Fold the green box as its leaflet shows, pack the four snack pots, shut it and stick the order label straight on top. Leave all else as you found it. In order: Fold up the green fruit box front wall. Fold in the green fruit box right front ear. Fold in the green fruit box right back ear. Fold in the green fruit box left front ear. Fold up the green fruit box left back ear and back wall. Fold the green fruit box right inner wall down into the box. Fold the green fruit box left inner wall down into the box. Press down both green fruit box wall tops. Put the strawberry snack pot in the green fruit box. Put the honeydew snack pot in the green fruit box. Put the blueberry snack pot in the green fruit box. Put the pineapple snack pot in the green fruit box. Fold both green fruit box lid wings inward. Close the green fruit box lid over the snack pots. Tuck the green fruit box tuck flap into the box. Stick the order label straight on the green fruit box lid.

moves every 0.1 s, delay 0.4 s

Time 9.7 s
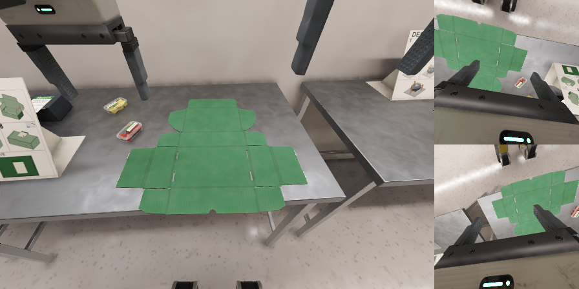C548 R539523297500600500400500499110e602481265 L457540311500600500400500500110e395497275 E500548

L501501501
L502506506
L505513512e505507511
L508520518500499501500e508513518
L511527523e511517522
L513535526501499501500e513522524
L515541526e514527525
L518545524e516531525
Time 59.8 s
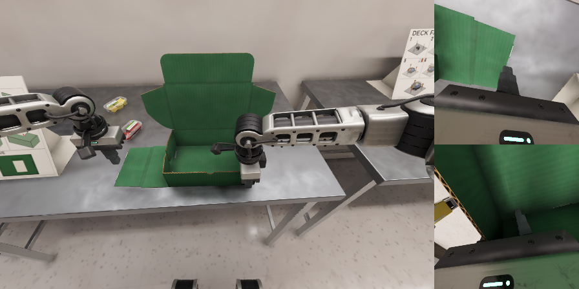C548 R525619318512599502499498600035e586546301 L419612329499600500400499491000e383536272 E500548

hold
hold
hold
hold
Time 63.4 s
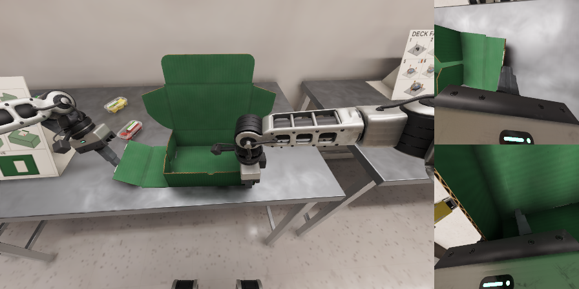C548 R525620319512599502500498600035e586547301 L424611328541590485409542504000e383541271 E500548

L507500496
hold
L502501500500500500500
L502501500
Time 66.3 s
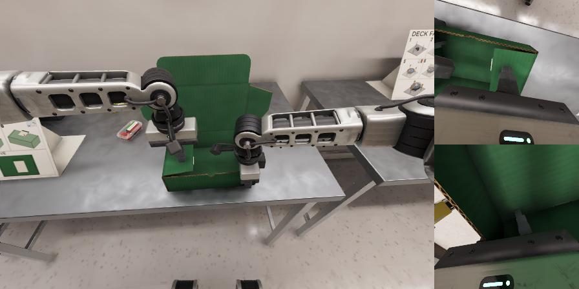C548 R525620319512599503499497600036e586547301 L477599322503600500400503494000e407534297 E500548

L487523501500500505500
L489517500499500504500
L493512501
L497507501500500501500
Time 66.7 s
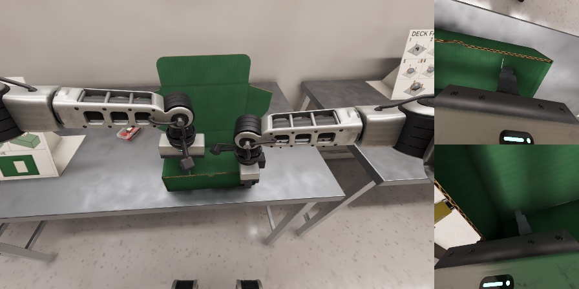C548 R525620319512599503499497600036e586547301 L477611322493600500400493494000e414539300 E500548

hold
L499501501
hold
hold
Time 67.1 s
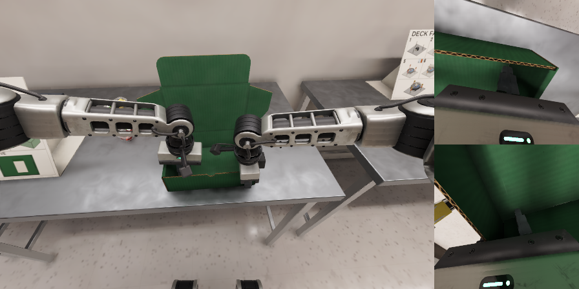C548 R525620319512599503499497600036e586547301 L473617322488599499401488494000e415542300 E500548

L498501500
L496501499500499502500
R503512499 L493501497499498504500
R504512499 L490501496499498505500
R505512499 L488500497499498505500
R506513499 L486498498499499506500
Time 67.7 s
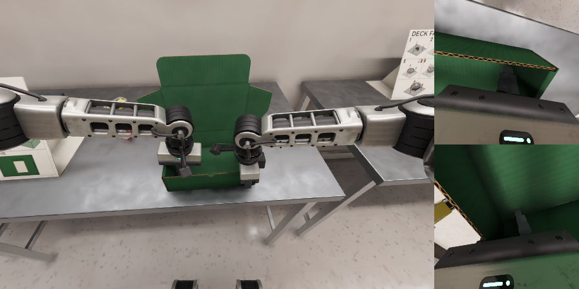C548 R525620319512599503499497600036e586547301 L473617322488599500401488494000e414542300 E500548

R508513499 L485497500
R509513499 L487497500499500504500
R510513499 L488496501499500504500
R511513499 L489496501499500505500
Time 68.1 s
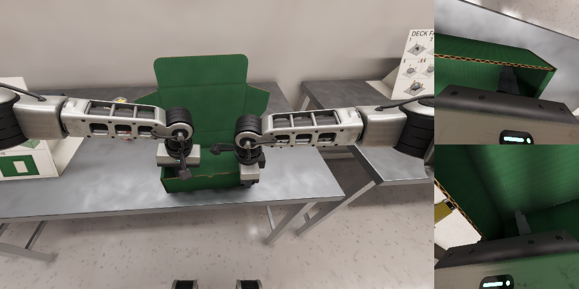C548 R524620319511599502499498600034e586547301 L471617320484599499402484491000e414542300 E500548

L491497501
L494500501500500504500
L494504501
R511513499 L494507501
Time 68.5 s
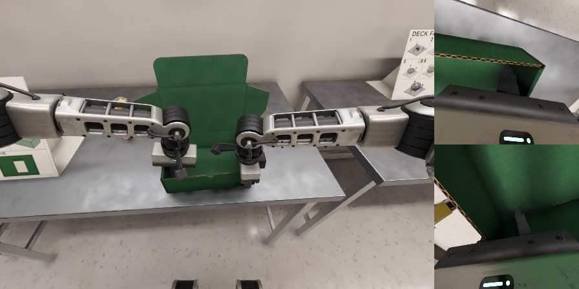C548 R524620319510600502498498600034e587547300 L468616319481598498402481491000e413541299 E500548

L494510501
L494513501
L493514501
L493512501
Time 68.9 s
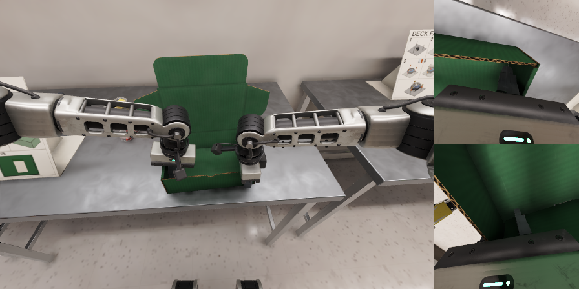C548 R524620319509600502498498600034e587547300 L466615319478598498403478492000e413540299 E500548

L493510501
hold
hold
hold
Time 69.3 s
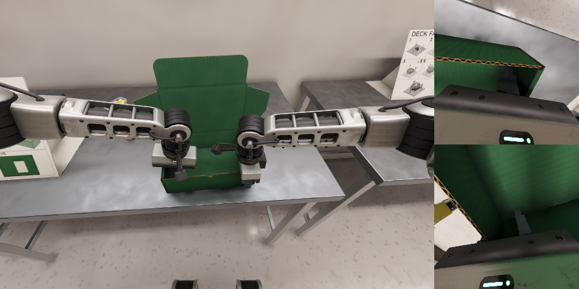C548 R524620319509600503498498600034e587547300 L467617320478598499403478491000e414541300 E500548

R507507499497502496505 L497501501499499501500
R503499499497501497516 L500493503499499499500
R499485500498500499500 L503478505500499495500
R496469500499499501500 L505465507501499491500
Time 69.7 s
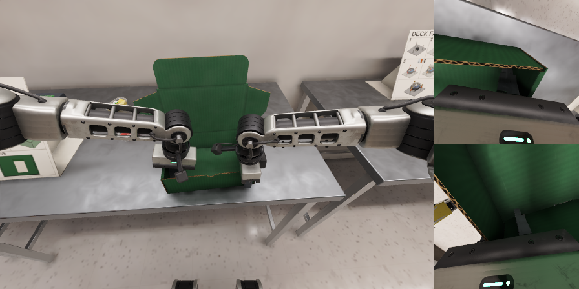C548 R524620319509600503498498600034e587547300 L467618320477597499403477491000e414542300 E500548

R497458499499497503500 L504460509502499488500
R500457500499495505500 L499461512502499488500e479481489
R503461505500494506500 L493471513501499491500
R505469512500495505500 L489485513500499494500
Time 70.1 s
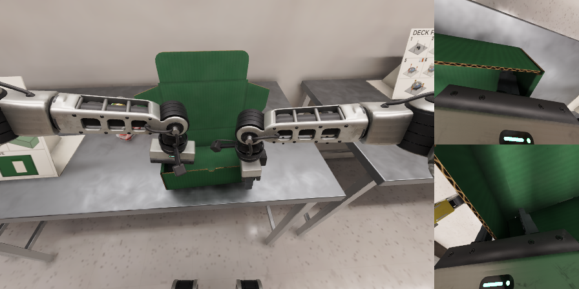C548 R524615318510600500498500600050e587545300 L467612320483598498402483490000e412540298 E500548

R505482522499497503500 L489499511
R505495529 L490507507500500499500
R505503530 L494511503
R504508526 L498510501
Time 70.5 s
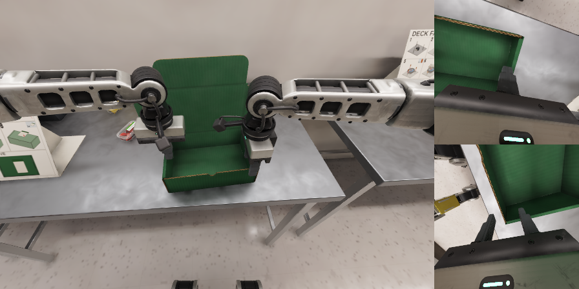C548 R524600319503600501491500600050e592537299 L467598325497600500401497489000e404533294 E500548

R502510519 L500508500
R501511512 L500508500
R501511506
R500510503 L499508500
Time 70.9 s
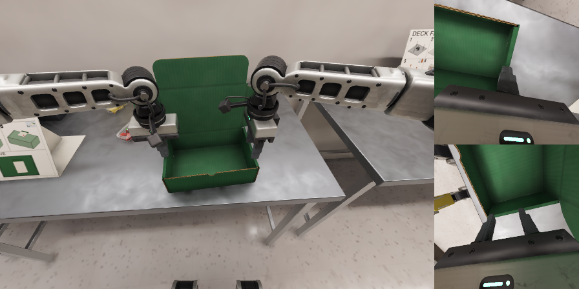C548 R527596331500600499488501599050e591536299 L463600328500600500401500488000e401534292 E500548

R500507502
R500508501
R501508501500500500500
hold
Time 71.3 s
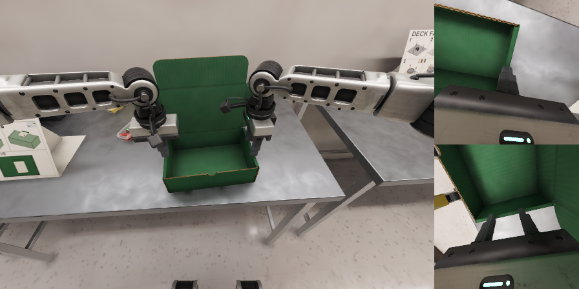C548 R527600336500600499488501599050e589538300 L463600329501600500401501488000e401534292 E500548

hold
hold
hold
R501503501 L499503500
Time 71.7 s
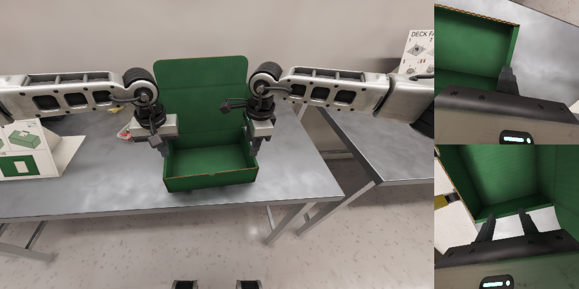C548 R527600336500600500488500599050e589538301 L463600329501600501401501488000e401534293 E500548

R501497501 L499497500499499501513
R502485499 L498488497499495499500
R503472494 L496480494500490498511
R506465488 L491480491500482496500
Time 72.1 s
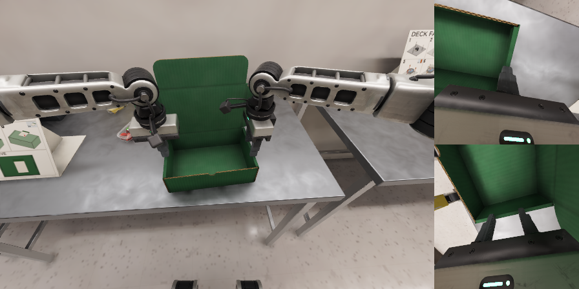C548 R527600336500600500488500599050e589538301 L463600329501600501401501488000e401534293 E500548

R509463484 L487484489500474494515
R510463483 L481488490499468493500
R510465483 L477491493499466492514
R508475487e510486493 L474494498499465492500
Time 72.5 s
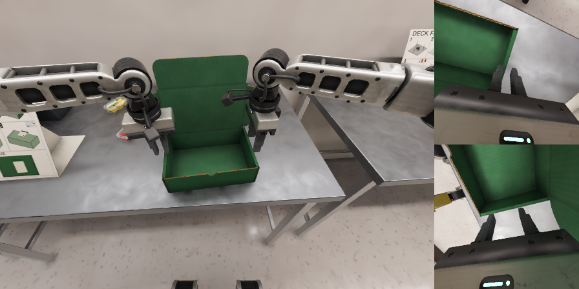C548 R528592334500600500488500599050e591535300 L461594327502600500403502477017e399532291 E500548

R505484492e506488495 L471496503499464492515
R502493497e502494498 L469499508499464492500e482499470
R500498499e500499500 L468502512499464492515
L467504518499464492500
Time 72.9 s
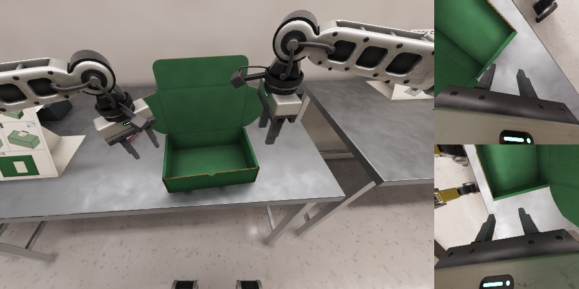C548 R532578327500600500488500599050e597528296 L454589323512599502421511440046e388532280 E500548

L467506522499464492506
L468507525499464492500
L470508528499464492500
L472509532500465493500
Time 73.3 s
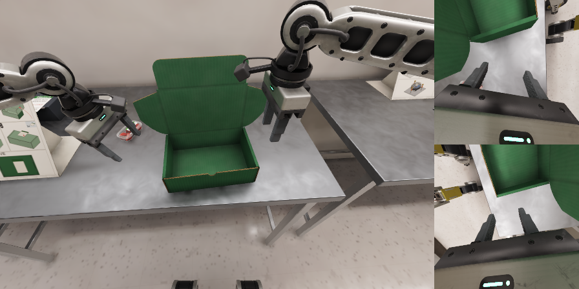C548 R533573325500600500488500599050e599525295 L440588326521597510466517407076e380531267 E500548

L475510536500465493500
L480511537499465492500e507501515
L484510538500466492500
L488509537500468494500
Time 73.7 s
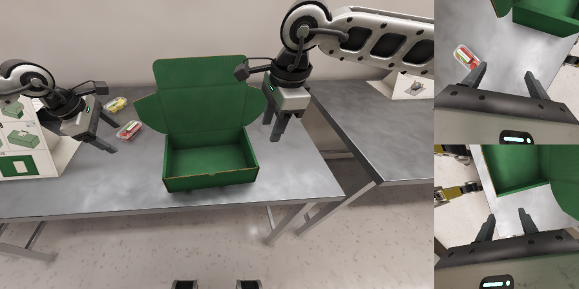C548 R533573325500600500488500599050e598525295 L426591337525595521522516404082e378533262 E500548

L493509534499471494500
L497508531500476495500
L499506527500480496500
L501504519500485497500
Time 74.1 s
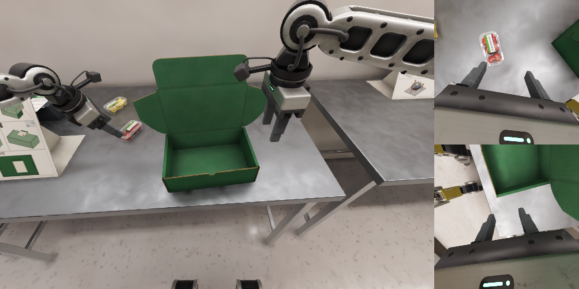C548 R533573325500600500488500599050e598525295 L416596355521592534574508433082e380534268 E500548

L501503512500491498500
L500502505500496499500
hold
hold
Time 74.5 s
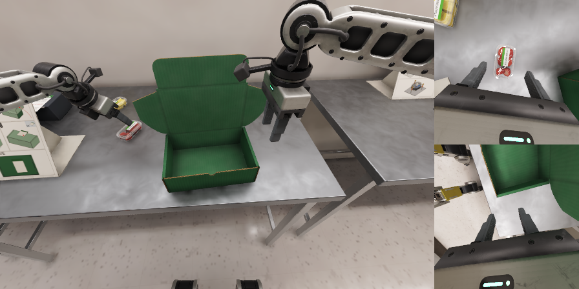C548 R533573325500600500488500599050e598525295 L415599368515591539593501463082e386536277 E500548

hold
hold
R501500499 L500499499
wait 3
L500505501
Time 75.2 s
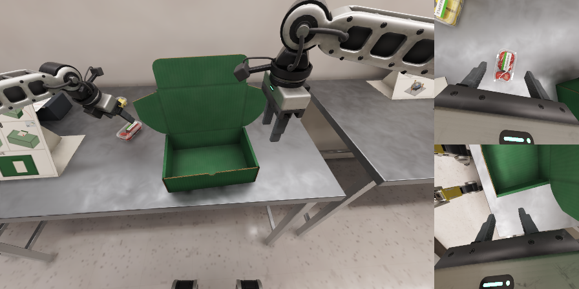C548 R533573325500600500488500599050e598525295 L415600370514591540595500468082e388537279 E500548

L500511501500500500497
L500519502
L500525504500501500497
L500528504
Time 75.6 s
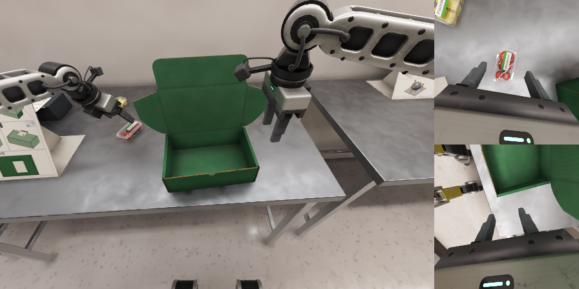C548 R534573325500600500488500599050e599525295 L415599370514591540595500468082e388537279 E500548

L500527504501501500497
L500521503
L500513502
L500506500500500501500
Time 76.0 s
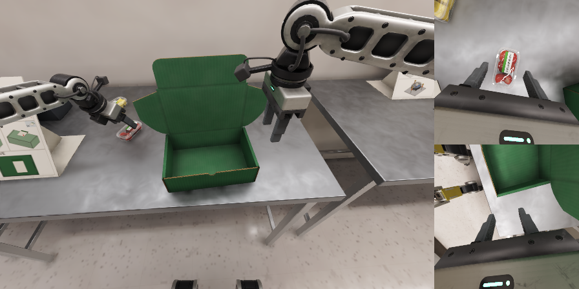C548 R534573325500600500488500599050e599525295 L415608371514591539594499467076e390540281 E500548

L500501500
hold
L500500500500500500497
hold
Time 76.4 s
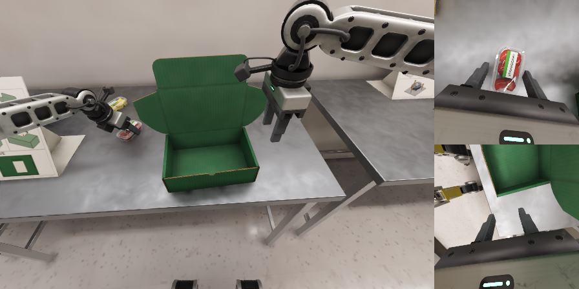C548 R534573325500600500488500599050e599525295 L415616372514590540594500466073e392545283 E500548

hold
L500500500500500500497
hold
L500500500500500500497
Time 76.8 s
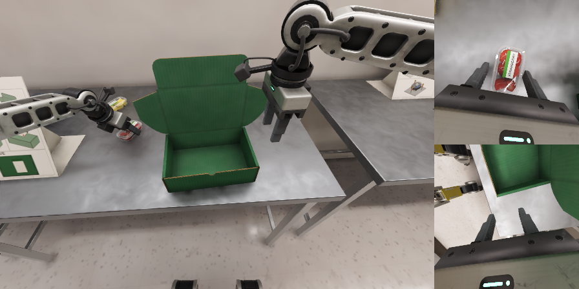C548 R534573325500600500488500599050e599525295 L415617372514591540594501466070e392545283 E500548

hold
L500500500500500500497
hold
L500500500500500500497
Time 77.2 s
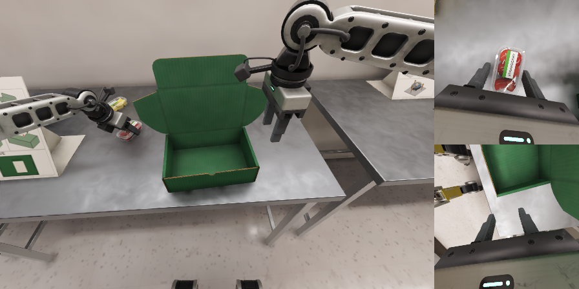C548 R534573325500600500488500599050e599525295 L415617372514591540594501466064e392545283 E500548

hold
L500500500500500500497
hold
hold
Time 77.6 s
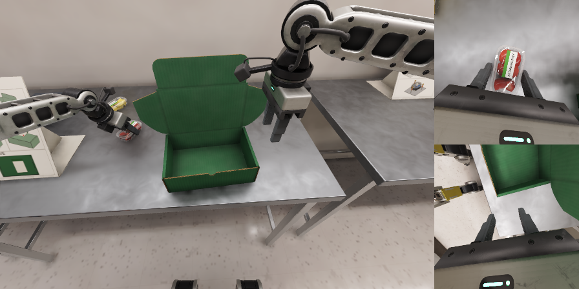C548 R534573325500600500488500599050e599525295 L415617372514591540594501466058e392545283 E500548

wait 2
L500494500
L500488500
L501479497
L502473492500502500500
L506472482500504500500
L510474470500507500500
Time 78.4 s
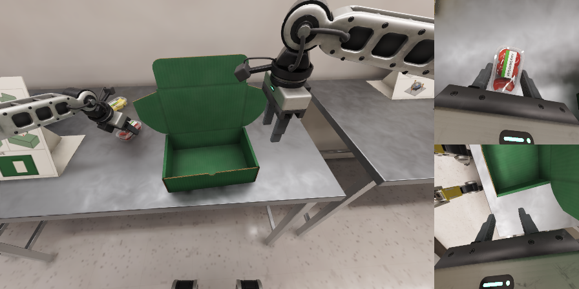C548 R534573325500600500488500599050e599525295 L415616372514591540594501466058e392544282 E500548

L513477461501509500500
L515479457501510500500
L517481456501512501500e483489471
L520481456501514501500e486488473
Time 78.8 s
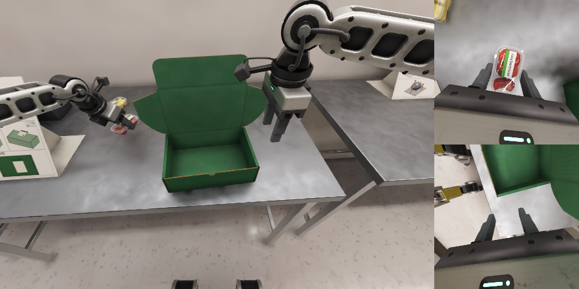C548 R534573325500600500488500599050e599525295 L416605368515591540593501464058e388540278 E500548

L524483457501515501500e490493477
L528485459501517501500
L534488465501519501500
L540490472501520501500
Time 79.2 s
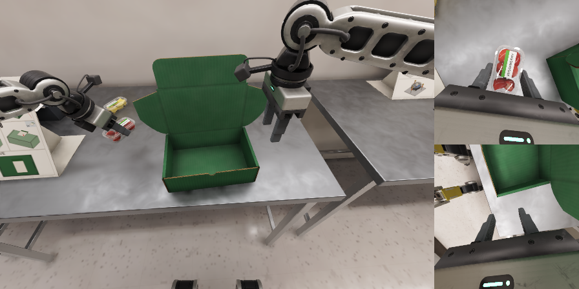C548 R534573325500600500488500599050e599525295 L423596350520590539586503450058e379535265 E500548

L546494482501520501500
L550498491501519501500
R500500500 L551501499501517501500
L551502505501515501500e523500541
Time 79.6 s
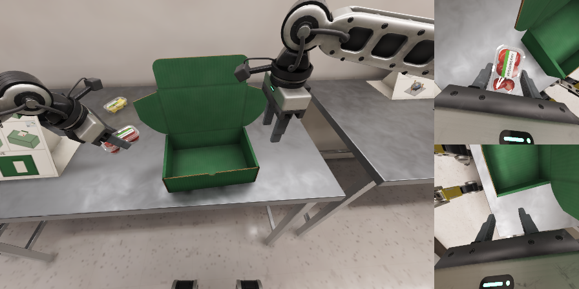C548 R534573325500600500488500599050e599525295 L435589332527590535571506430058e375533257 E500548

L550502509501513501500e528499542
L550502511501511500500e531500540
L549504512501510500500
L548503514501509501500
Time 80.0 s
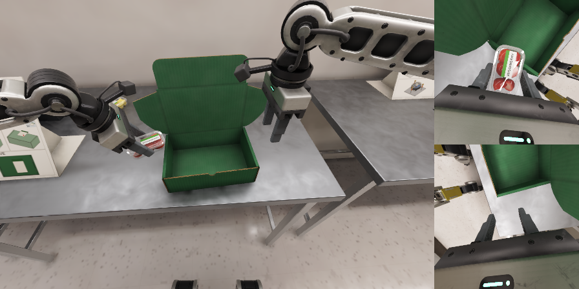C548 R534573325500600500488500599050e599525295 L456588328534590528549508413058e380534268 E500548

L548502515501509500500
L548503515501509500500
L546503515501508500500
L542502515501506500500
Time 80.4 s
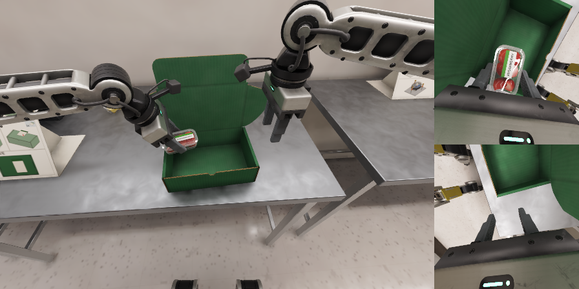C548 R534573325500600500488500599050e599525295 L475589331537590523534510406058e394534286 E500548

L532501511501504500500
L520501507501503500500
L509500504
hold
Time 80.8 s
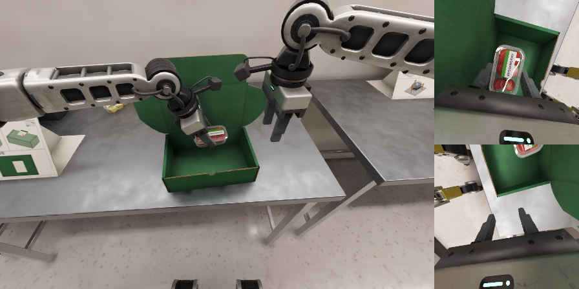C548 R533573325500600500488500599050e599524295 L499591339539590518519511402058e412535299 E500548

hold
hold
hold
L499506500
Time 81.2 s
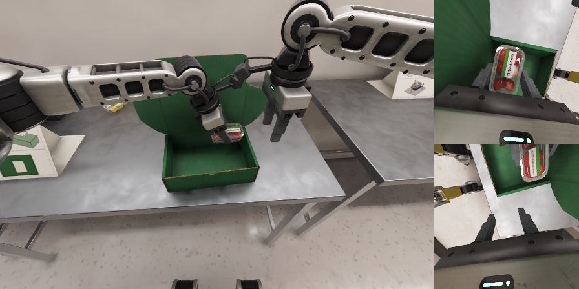C548 R533573325500600500488500599050e599524295 L509591342540590517514512402058e422536303 E500548

L499513501
L499524502
L500531503
L500533502
L500530502
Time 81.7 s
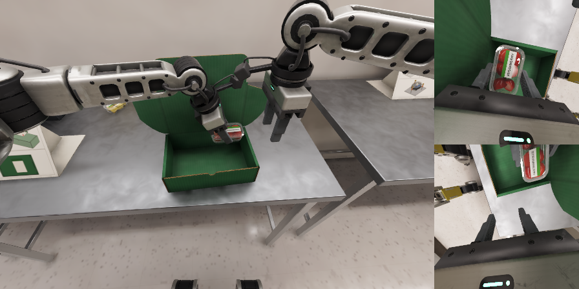C548 R533573325500600500488500599050e599524295 L509592343540590517514512402058e422537303 E500548

L500525501
L499521501
L499515501e503503500
L500509501e502501500
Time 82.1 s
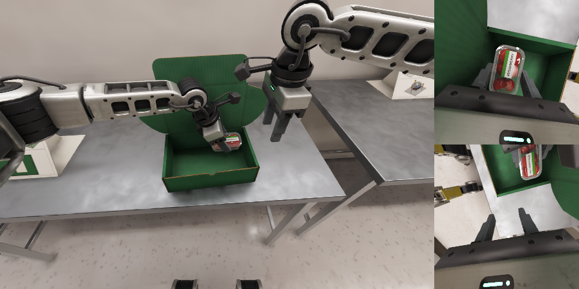C548 R534573325500600500488500599050e599524295 L509604344540590517514512402058e423543302 E500548

hold
hold
hold
hold
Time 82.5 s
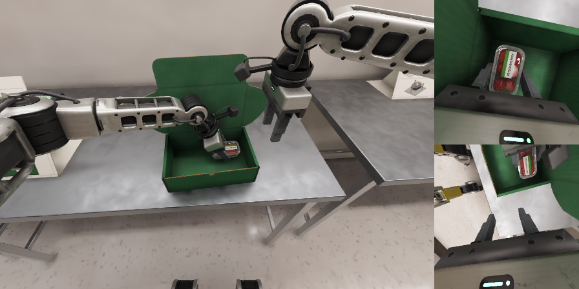C548 R534573325500600500488500599050e599524295 L509613344540590517514512402058e424548302 E500548

hold
L500500500
L500500500500500500506
hold
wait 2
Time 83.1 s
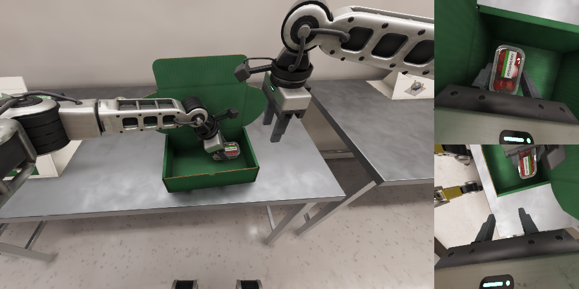C548 R534573325500600500488500599050e599525295 L509615344540590517514512402058e425548302 E500548

hold
L500499499
L500496499
L500488500
L500479499
L500469498
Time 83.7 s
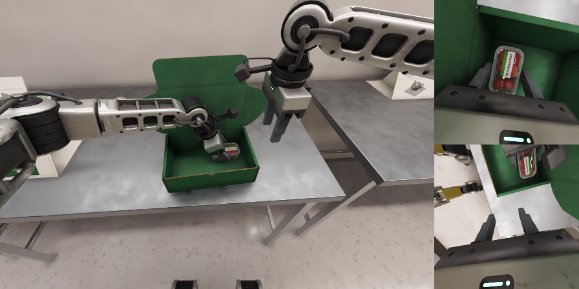C548 R534573325500600500488500599050e599525295 L509615344540590517514512402064e425548302 E500548

L499463497
L495463494
L489468490500501501500
L478479486500502501500
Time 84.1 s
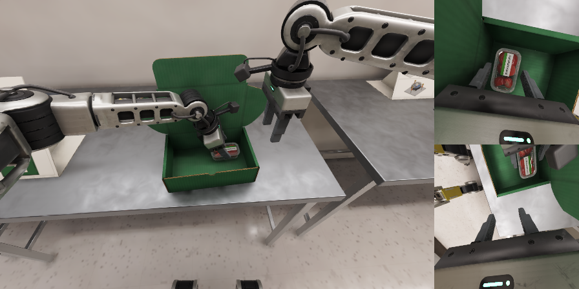C548 R534573325500600500488500599050e599525295 L509610344540590517514512402064e424545302 E500548

L468491481500504502500
L461497478500506503500
L460496477500508504500
L466489478499510506500
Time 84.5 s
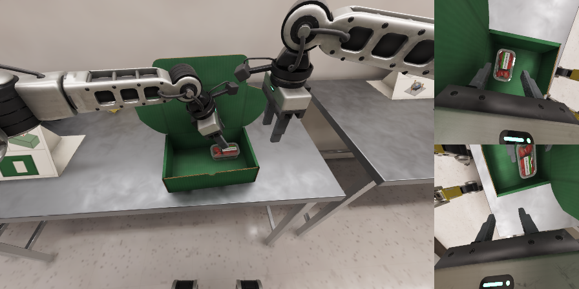C548 R533573325500600500488500599050e599525295 L506594341540590517514512402064e419538302 E500548

L474482481499512508500
Re500499500 L484481486500510506500e492484494
L492485491500507504500
L497492496
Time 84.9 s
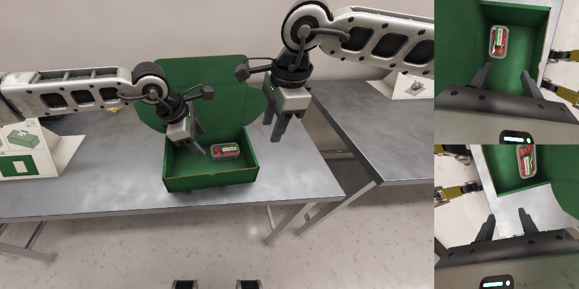C548 R534573325500600500488500599050e599525295 L490591332537592514505513401064e404535294 E500548

hold
hold
L500500500
hold
